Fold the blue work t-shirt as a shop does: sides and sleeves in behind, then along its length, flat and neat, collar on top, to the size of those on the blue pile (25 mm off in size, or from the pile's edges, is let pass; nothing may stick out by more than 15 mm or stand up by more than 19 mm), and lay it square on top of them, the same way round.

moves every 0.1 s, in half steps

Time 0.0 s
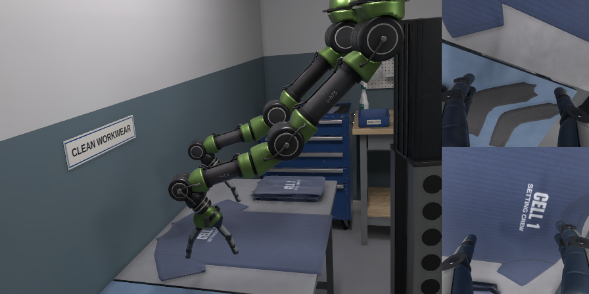C515 R483672677500600500400500506126t500425646i512574647m488574647e547586674 L477672567500600500600500495126t500575645i512426647m488426647e541586563

R504498500 L504498500
B503499506
B511497520
B522495539
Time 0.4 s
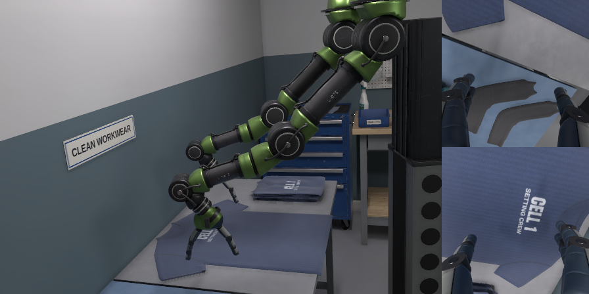C515 R479671673500600500400500502126t500425646i512574647m488574647e544585672 L477671562500600500600500498126t500575645i512426647m488426647e540585562

B531494554
B535493561
B534493559
B529494550
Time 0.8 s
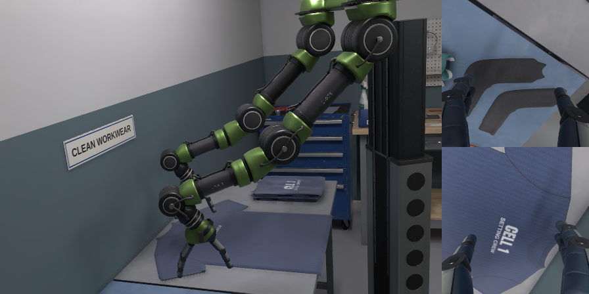C515 R456673650501600500401501485126t500425646i512574647m488574647e522585661 L472673540501600500599499515126t500575645i512426647m488426647e536585551

B519496535
hold
hold
hold
